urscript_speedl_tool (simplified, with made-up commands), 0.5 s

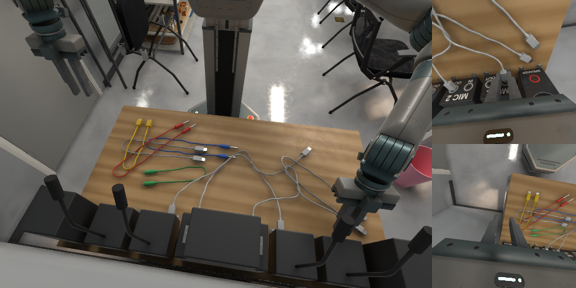R -420 489 496, -2 99 -17, 99 0 -13, 30. L 354 641 114, -6 90 -43, 99 0 -14, 17. Base. Camera 693, 0 85 52, 100 0 0

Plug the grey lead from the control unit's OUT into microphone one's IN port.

right: speedl(in_tool([0.001, 0.000, 0.000, 0.00, 0.00, 0.00]), a=5)
right: rq_move(194)
left: speedl(in_tool([-0.023, -0.002, 0.010, 0.00, 0.00, 0.00]), a=5)
left: rq_move(255)
set_base([0.000, 0.000, 0.000])
